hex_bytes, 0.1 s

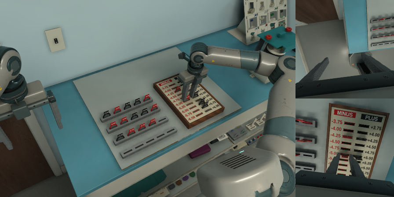R 237 848 790, 0 100 0, 86 0 52, 36. L -292 590 384, 0 100 0, 85 0 53, 128. Base. Camera 917, 4 74 67, 100 -5 0

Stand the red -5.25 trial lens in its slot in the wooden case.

7FE8007B4800800800B86800800800800800800000800800800
